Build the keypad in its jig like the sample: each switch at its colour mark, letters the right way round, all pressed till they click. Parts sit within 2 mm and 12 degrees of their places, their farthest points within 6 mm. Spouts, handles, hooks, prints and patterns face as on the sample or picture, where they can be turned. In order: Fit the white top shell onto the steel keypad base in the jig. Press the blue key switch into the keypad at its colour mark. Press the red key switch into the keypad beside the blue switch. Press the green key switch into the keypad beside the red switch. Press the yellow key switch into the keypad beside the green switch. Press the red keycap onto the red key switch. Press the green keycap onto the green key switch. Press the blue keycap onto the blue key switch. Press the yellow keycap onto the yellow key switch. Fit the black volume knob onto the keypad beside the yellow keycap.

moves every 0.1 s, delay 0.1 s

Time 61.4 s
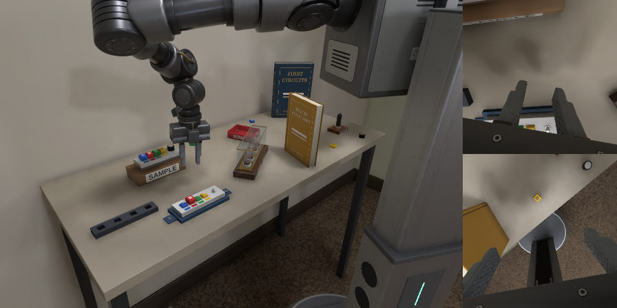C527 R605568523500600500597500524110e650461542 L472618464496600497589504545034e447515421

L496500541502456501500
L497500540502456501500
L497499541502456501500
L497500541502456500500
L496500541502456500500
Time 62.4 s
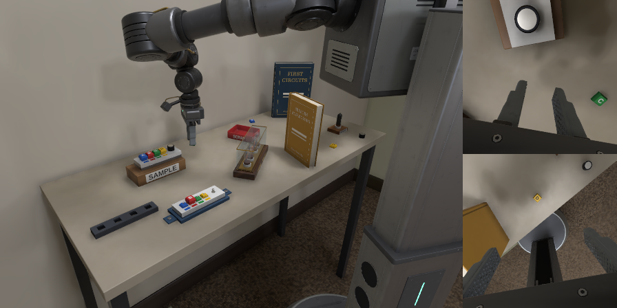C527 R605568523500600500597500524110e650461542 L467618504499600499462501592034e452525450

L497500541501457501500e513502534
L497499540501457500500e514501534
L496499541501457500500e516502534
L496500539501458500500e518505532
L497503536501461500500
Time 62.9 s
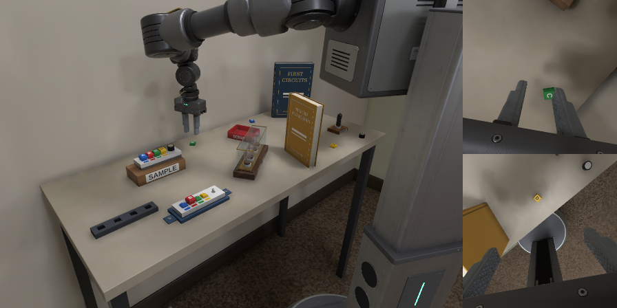C527 R605568523500600500597500524110e650461542 L465618524500600499409500542034e458526467

L498513527501471500500
L499523516500482500500
L499525507500491501500
L499520502
L499511500
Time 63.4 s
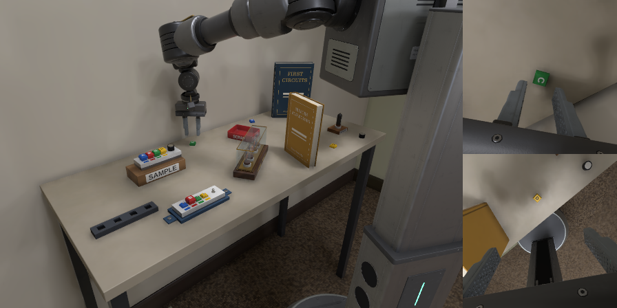C527 R605568523500600500597500524110e650461542 L464626534500600499400500506034e467532479

hold
hold
hold
L500501500500503500500
L500504500500505500500
L500512500500505500500
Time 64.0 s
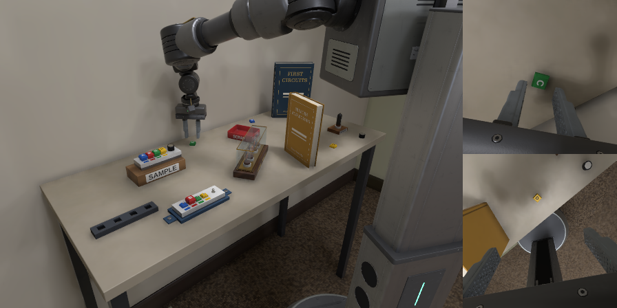C527 R605568523500600500597500524110e650461542 L464628534500600500400500507034e468534479

L500518499500503500500
L500516499
L500510500
L501506500
L500503500
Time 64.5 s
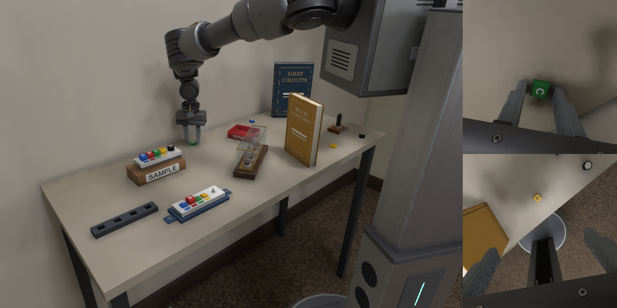C527 R605568523500600500597500524110e650461542 L464635534500600500401500512034e470537481

L500501500
hold
hold
L500500500500500500465
hold
hold
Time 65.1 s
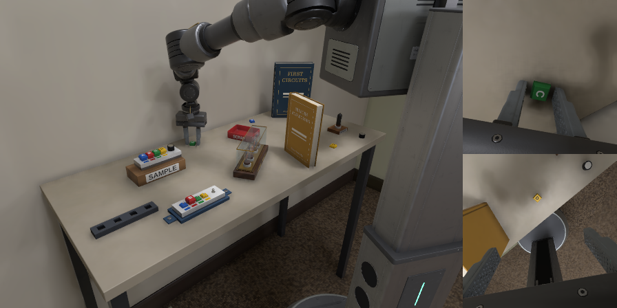C527 R605568523500600500597500524110e650461542 L464636533500600500401500512034e471537481

hold
hold
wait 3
L500494500
L500487500
L500473497500501500500
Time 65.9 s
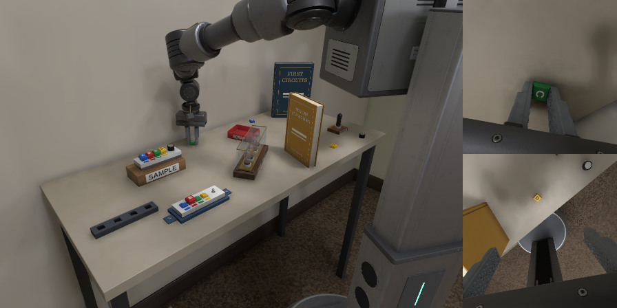C527 R605568523500600500597500524110e650461542 L464635534500600500401500512021e471537481

L502463490500502500500
L504460475500505500500
L506465460500508499500e469479460
L507478446500511499500e469478453
L508490438499512499500e473481450
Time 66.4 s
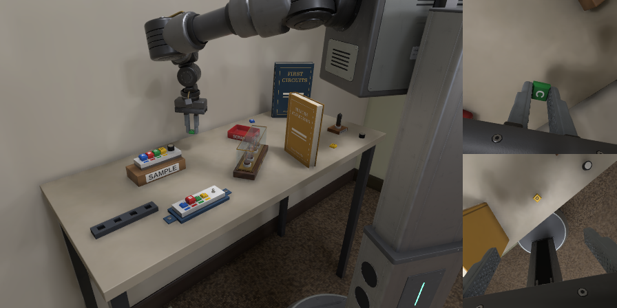C527 R605568523500600499597500524110e650461542 L466620525499600500402499518021e460529469

L510498434499513499500e478487449
L510501434499513499500e482490448
L510501433499514500500
L510501434499513500500
L510500434500513500500
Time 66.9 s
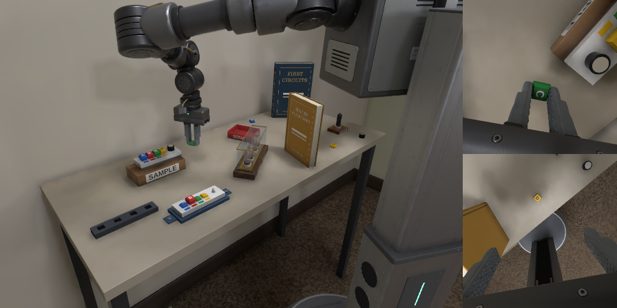C527 R605568523500600500597500524110e650461542 L471617491499600500409499541021e450522444

L509500434500513499500
L509500435499514499500
L509500436499514499500
L510500435500513500500
L510500435500513500500
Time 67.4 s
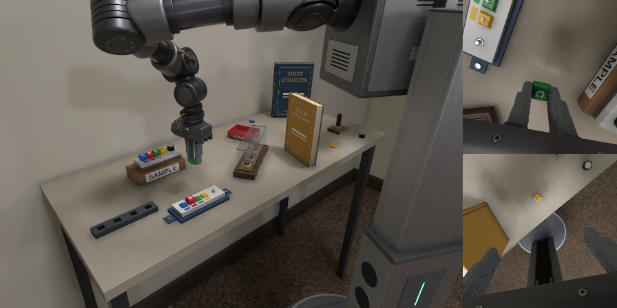C527 R605568523500600500597500524110e650461542 L476617460500600499421500561021e447514420

L509500438500512500500
L508501445500511500500
L506510460500508500500
L504519475500505500500
L501521489
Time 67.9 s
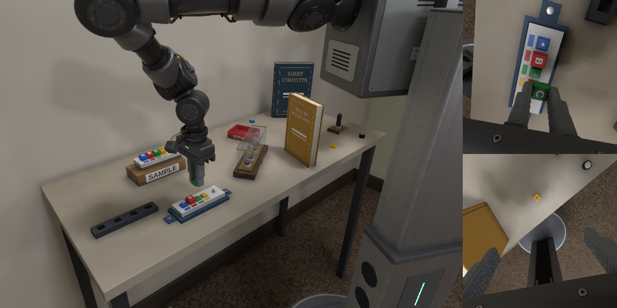C527 R605568523500600500597500524110e650461542 L480619434499600500433500574021e450503403

L499517496500501500500
L500510500
hold
hold
hold
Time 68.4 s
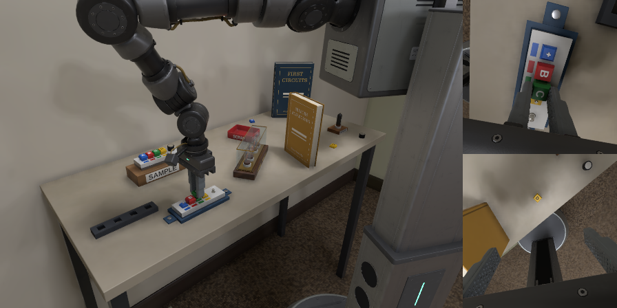C527 R605568523500600500597500524110e650461542 L480625432499600500434500575021e449506405

hold
L500502501
L500505501500500499500
L500506500
L500506500
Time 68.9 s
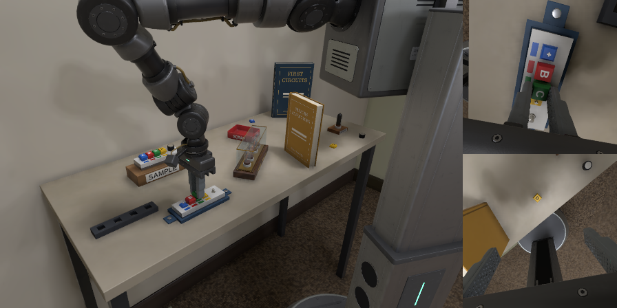C527 R605568523500600500597500524110e650461542 L480627432500600500434500575021e449507406

L501506500
L501506500
L500506500
L500507500
L500508500
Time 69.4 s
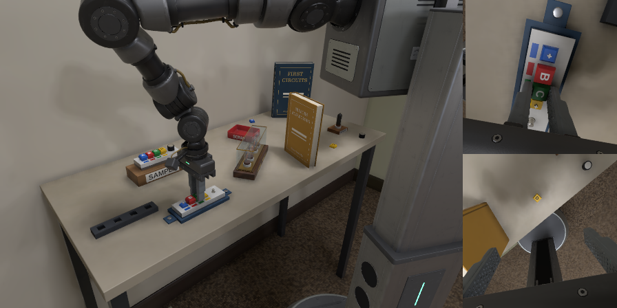C527 R605568523500600500597500524110e650461542 L480628432500600500434500575021e449509407

hold
hold
L500504500
L500501500500500499511
L500500500
hold
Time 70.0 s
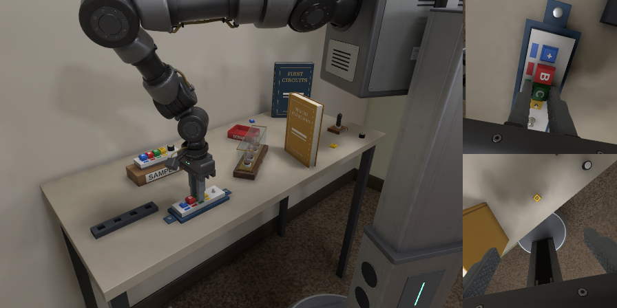C527 R605568523500600500597500524110e650461542 L480628432500600500434500575021e449509407

hold
hold
hold
L500496500
L500490500
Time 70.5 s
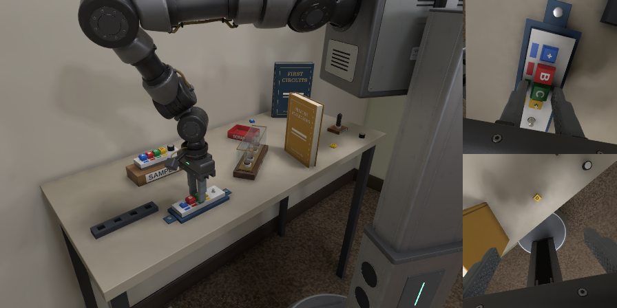C527 R605568523500600500597500524110e650461542 L480628432500600500434500575032e449508407

L500477500
L501465500
L500457500
L501455499e509472474
L501456500
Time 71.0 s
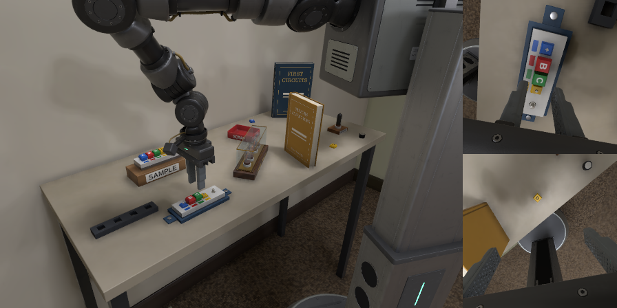C527 R605568523500600500597500524110e650461542 L480616432500600500434500575032e450500401

L500459500
L500470500
L500481500
hold
hold
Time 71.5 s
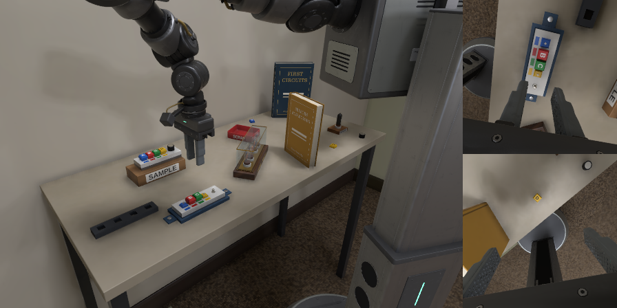C527 R605568523500600500597500524110e651461542 L480599432500600500434500575032e455490392

L500500500
hold
hold
B500500496
B500500486
B500500471
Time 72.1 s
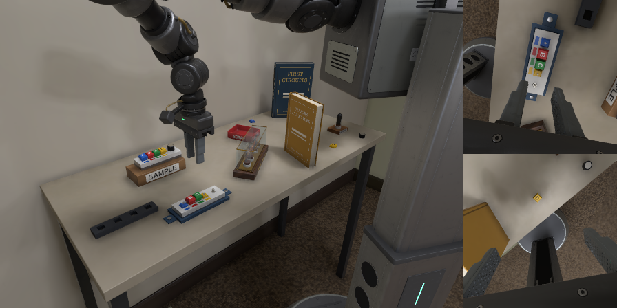C527 R605568523500600500597500524110e651461542 L480598432500600500434500575032e455489392

B500500456
R502500501 L501499502 B500500444
R503500501 L502499502 B500500434
B500500426
L501500501500501500500 B500500423
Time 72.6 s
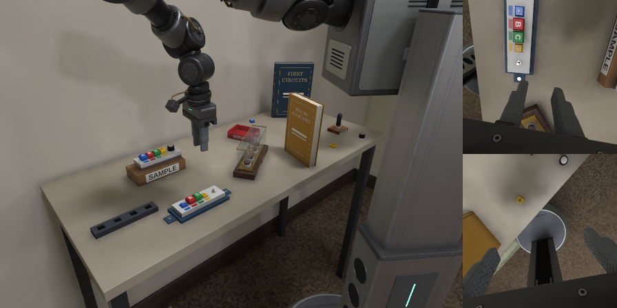C527 R621568522500600500600500508110e669461534 L483598453500600500447500585032e451489417

B500500425
B500500429
B500500436
L500500499 B500500445
B500500459
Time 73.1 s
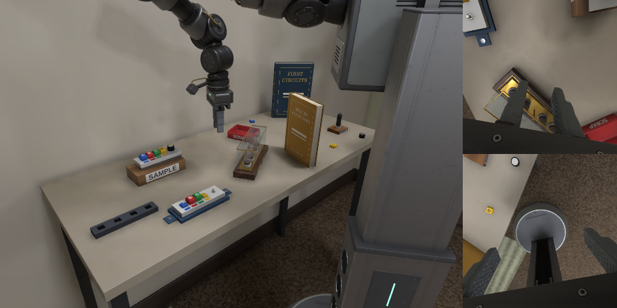C527 R646568516500600500598500481110e695461514 L494598485500600500471500596032e454489459

B500500473
R498500500 L499500499
L498500498500499500500
hold
hold
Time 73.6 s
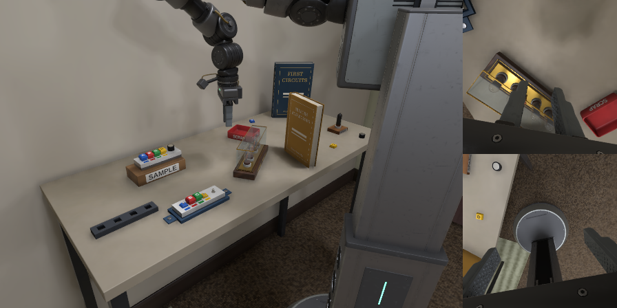C527 R653568512500600500596500473110e702461507 L500598494500600500479500598032e457489472

hold
hold
L501493504500500500503
L500487511500500501500
L501484528500501501500
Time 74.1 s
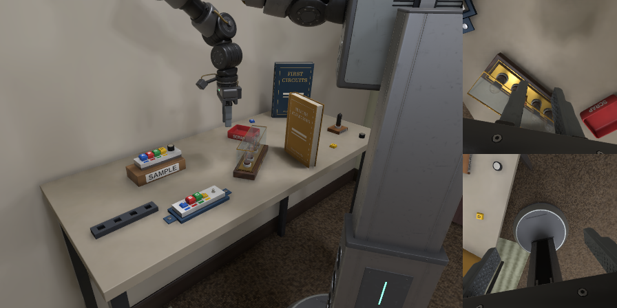C527 R653568512500600500596500473110e702461507 L499598494500600500479500598032e457489471

L503486544500502502500
L505491558500502503500
L506497562499501503500
L506500547499501502500
L504500526
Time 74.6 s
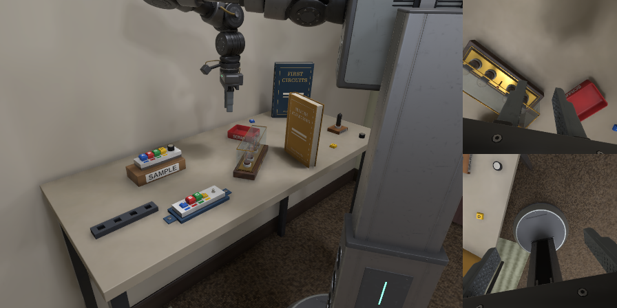C527 R653568512500600500596500473110e702461507 L500592516497600499481500598035e459498484

L502500512
L502499509501500501500
L502500510
L503500512500501501500
L503501513500501501500
